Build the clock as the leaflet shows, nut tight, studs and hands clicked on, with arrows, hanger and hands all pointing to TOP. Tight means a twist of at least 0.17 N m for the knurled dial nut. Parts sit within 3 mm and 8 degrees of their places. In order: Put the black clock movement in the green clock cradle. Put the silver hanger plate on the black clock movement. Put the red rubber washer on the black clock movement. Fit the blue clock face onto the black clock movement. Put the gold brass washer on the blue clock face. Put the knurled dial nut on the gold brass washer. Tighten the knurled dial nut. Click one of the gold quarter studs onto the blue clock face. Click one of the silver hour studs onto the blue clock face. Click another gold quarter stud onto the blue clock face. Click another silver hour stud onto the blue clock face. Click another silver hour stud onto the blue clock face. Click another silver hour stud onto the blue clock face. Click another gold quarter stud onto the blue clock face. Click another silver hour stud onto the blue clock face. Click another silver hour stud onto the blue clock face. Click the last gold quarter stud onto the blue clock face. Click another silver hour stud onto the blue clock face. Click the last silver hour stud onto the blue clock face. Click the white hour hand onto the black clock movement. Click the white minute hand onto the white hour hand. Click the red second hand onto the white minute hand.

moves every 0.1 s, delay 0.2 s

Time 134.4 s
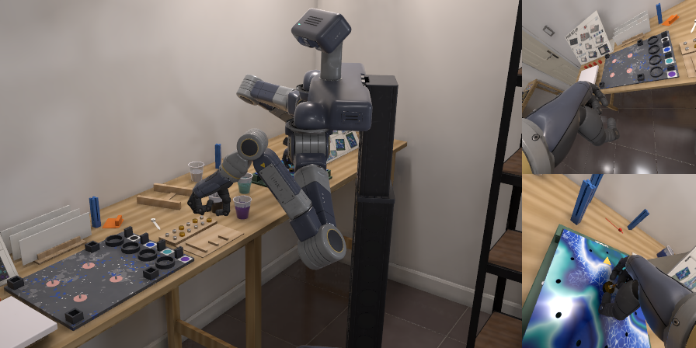C521 R532724829501600500438500579017t517525606i518569607m506543574r490540565l479539559e493630790 L467666597500600500599500488015t517474607i517432608m506456574r490460566l479461560e537674571

R501500500500442500500e519521511
R500500499500442500500e515513508
R500500500500443500500
R501500500500444500500e506518500
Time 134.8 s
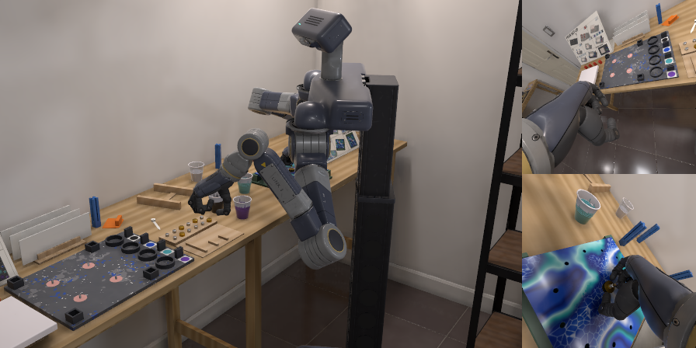C521 R532724829500600500400500502017t517525606i518569607m506543574r490540566l479539559e502641796 L467666597500600500599500488015t517474607i517432608m506456574r490460566l479461560e537674571

R501500499499453500500
R501500499499475500500
R500500499500493501500
hold
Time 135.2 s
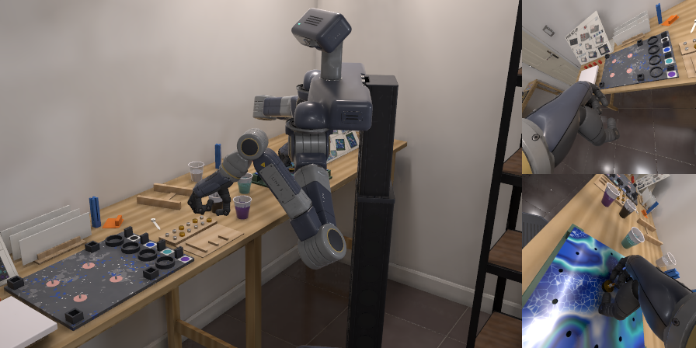C521 R532724829500600500430500428017t517525606i518569607m506543574r490540566l479539559e505648796 L467666597500600500599500488015t517474607i517432608m506456574r490460566l479461560e537674571

hold
Rt500505500i500495500
hold
Ri500495500
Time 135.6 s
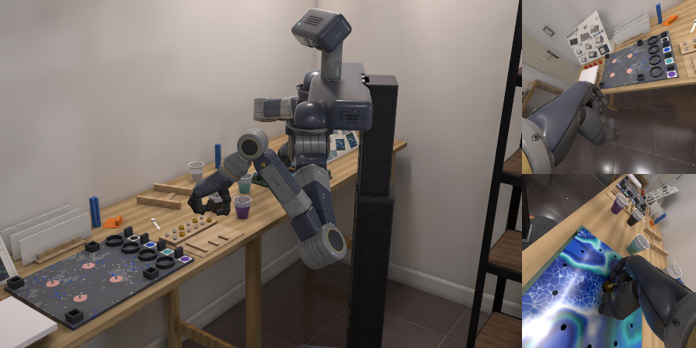C521 R531724829500600500435499424017t517525606i518569607m506543574r490540566l479539559e505649796 L467666597500600500599500488015t517474607i517432608m506456574r490460566l479461560e537674571

Rt500498500
Rt500500499i500498499
Rt501504498i501495498m500500497r500500498l500501498
Rt501506498i501495497r500500497l501500497
Rt500504499i500496498m500500497l501500497
R501499500500509500500t501505499i501495499m500500497r500500497l501500498
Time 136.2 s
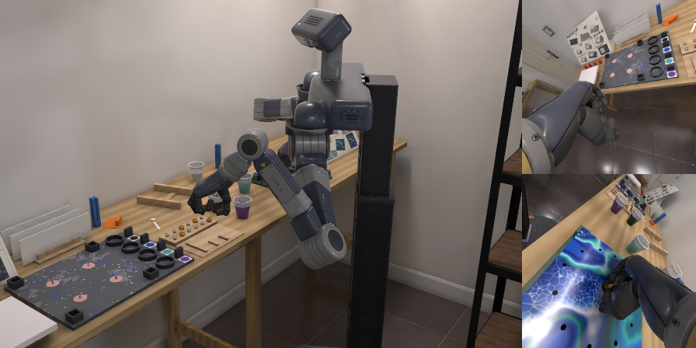C521 R531724829500600500435500424011t517528606i518564607m506543573r490540565l479539559e505649796 L467666597500600500599500488015t517474607i517432608m506456574r490460566l479461560e537674571

R501499500500531500500t500505499m500500497r500500497l500500498e501489504
R502500500500548500500i501494498m500500497l500500498
R502500500500555500500m500500497r500500497l500500498e495483501
R502500500500556500500t501506498i501493497m500500497l500501498
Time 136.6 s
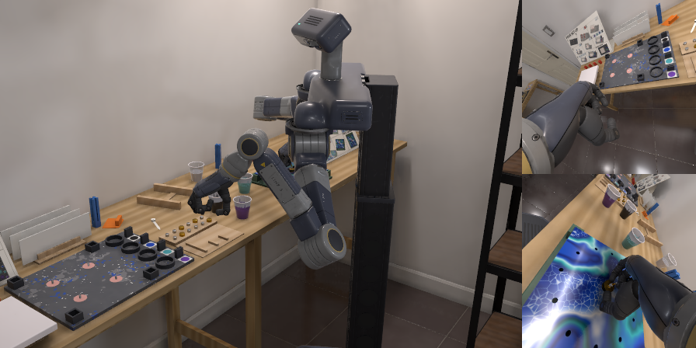C521 R531724829500600500420500440010t517529606i518564608m506543569r491540561l479539555e505647796 L467666597500600500599500488015t517474607i517432608m506456574r490460566l479461560e537674571

R502500500500555500500t501507497i501492496m500500497r500501497l500501498e488480495
R502500500500555500500m500500497e484475492
R501500499500555500500m500501498l500501499e481474488
R501500499500554500500r499501499l500501499e478473484
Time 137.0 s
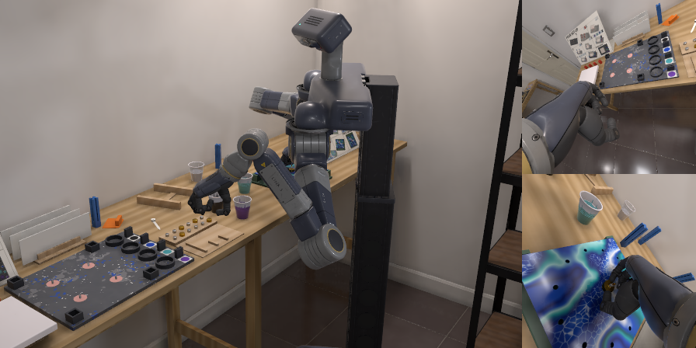C521 R532724829500600500402500520010t517529606i518564608m506544565r491540558l479540553e502639796 L467666597500600500599500488015t517474607i517432608m506456574r490460566l479461560e537674571

R501500499500554499500
R501500499500555499500
R501500499500555499500m500501499r500502499e475473469
R501500499500555499500e482470472
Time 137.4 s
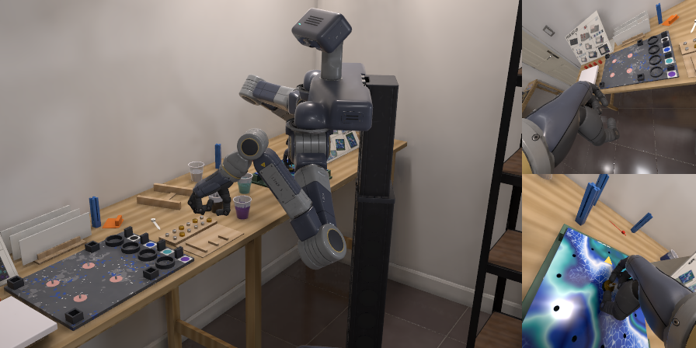C521 R533724829500600500451500587010t517529606i518564608m506544563r490541557l478541551e493628789 L467666597500600500599500488015t517474607i517432608m506456574r490460566l479461560e537674571

R501500499500555500500
R500500500500555499500
R500500500500555499500
R499500500500555499500e497496494
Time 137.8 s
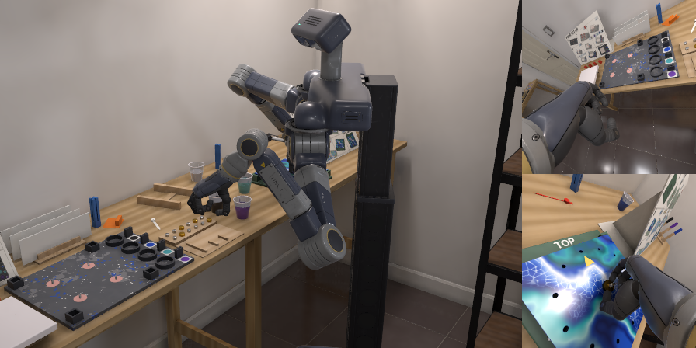C521 R533724828499600500523501597011t517529606i518564608m506545562r490543556l478541551e484616777 L467666597500600500599500488015t517474607i517432608m506456574r490460566l479461560e537674571

R500499501500555499500e497509499
R500499501500555500500e494527500
R500499501500555500500e495539503
R499500501499546500500e502534510
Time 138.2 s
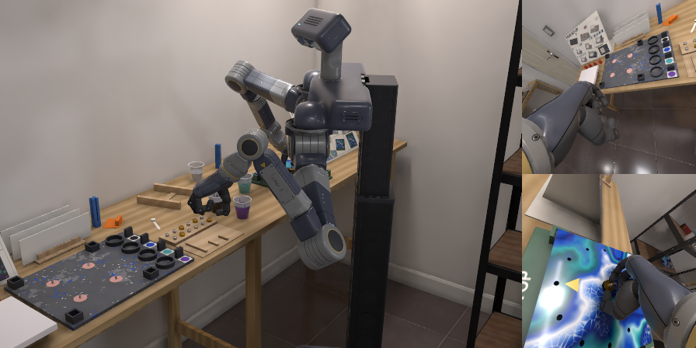C521 R533724828500600500593500536011t517529606i518564608m506545562r490543556l478541551e483614774 L467666597500600500599500488015t517474607i517432608m506456574r490460566l479461560e537674571

R500500501499524500500
hold
R501500501500500500500
hold
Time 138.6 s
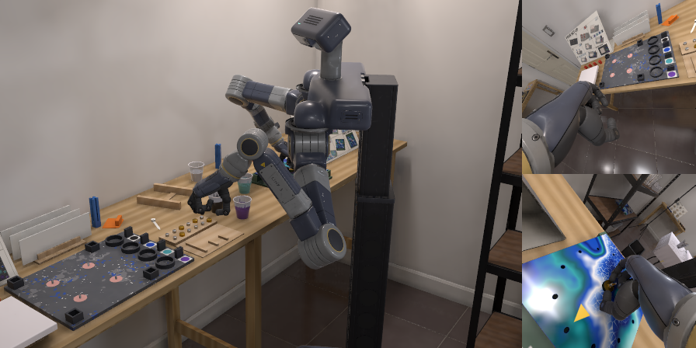C521 R532724827500600500596500473011t517529606i518564607m506545562r490543556l478541551e483626777 L467666597500600500599500488015t517474607i517432608m506456574r490460566l479461560e537674571

hold
hold
R501500501500497500500t501506497i501493497
R501500501500492500500t500502499i500497499
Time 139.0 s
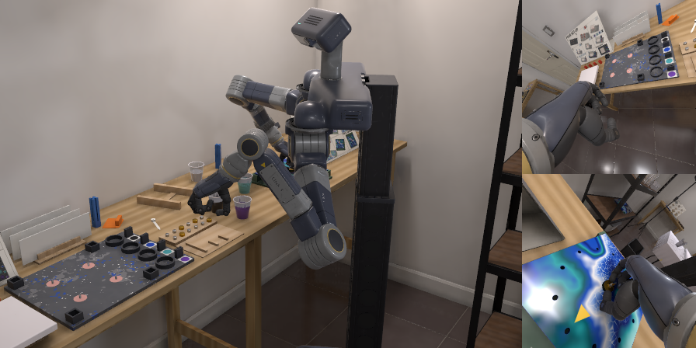C521 R532724828500600500596500473011t517529606i518564608m506545562r490543556l478541551e483626777 L467666597500600500599500488015t517474607i517432608m506456574r490460566l479461560e537674571

R502500501500481500500t500499500i500501500
R502500500500470501500t500498500i500502500
R502500500500457501500t499496500i499503500
R502499500500448500500t499496500i499503500
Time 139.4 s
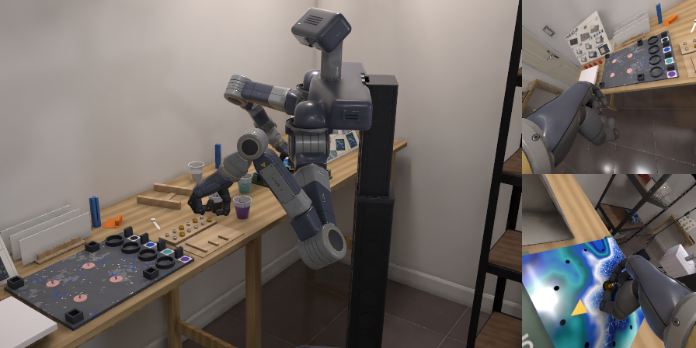C521 R532724828500600500600500494012t518529606i518565608m506545562r490543556l478541551e481625774 L467666597500600500599500488015t517474607i517432608m506456574r490460566l479461560e537674571

R503499500501445500500i500503500m500499502r500499502l500499502
R503499501501445500500t500499500m500498507r500498504l500499503
R502499502501449500500i500501500m500498507r500497505
R501500502500452500500m500499507r500499506l501499505e527489532
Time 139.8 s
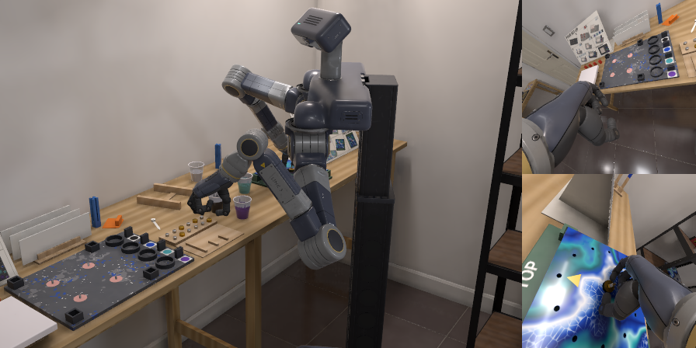C521 R533724828500600499575500566017t517524606i517568608m506545564r490542557l478541552e480616771 L467666596500600500599500488015t517474607i517432608m506456574r490460566l479461560e537674571

R500500502500451500500m500500505
R499501501500448501500r500501503l500499504e513520522
R500500500500445501500m500501502r500500502l500500502e505538516
R500501499499443501500
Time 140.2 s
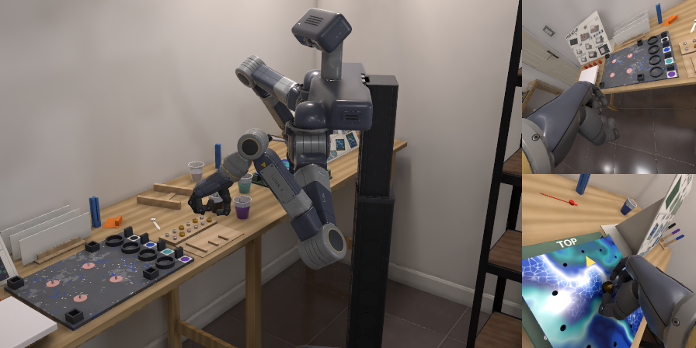C521 R533724829501600500508500600017t517524606i517569608m506543572r490541564l479539557e492610785 L467666597500600500599500488015t517474607i517432608m506456574r490460566l479461560e537674571

R501501500499443501500m500500501r500499501e521534523
R502501500499443501500l500500501e524528522
R502500500499443501500r500500501e521525517
R501500500500442501500
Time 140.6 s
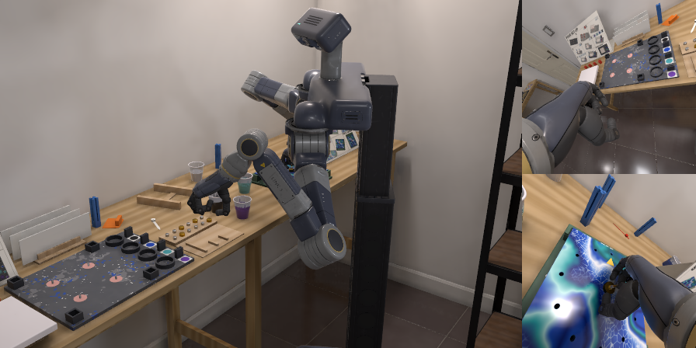C521 R532724829501600500429500570017t517524606i517569608m506544574r490540565l479539559e497625792 L467666597500600500599500488015t517474607i517432608m506456574r490460566l479461560e537674571

R501500500500442501500e514524508
R501500500500443500500
R501500500500444500500e507521501
R501500499500444500500
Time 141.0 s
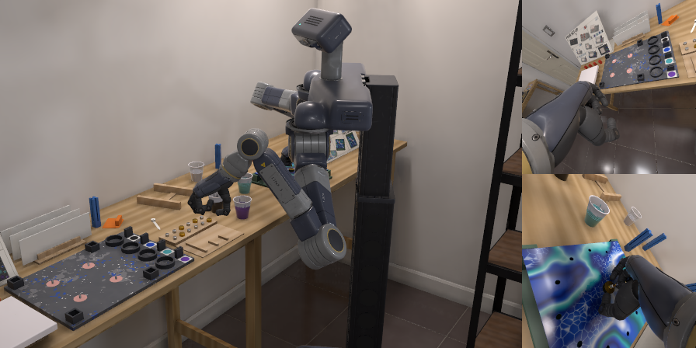C521 R532724829500600500401500489017t517524606i517569608m506543574r490540566l478539560e504637798 L467666597500600500599500488015t517474607i517432608m506456574r490460566l479461560e537674571

R501500499500454500500
R500500499499477500500
hold
R501500500
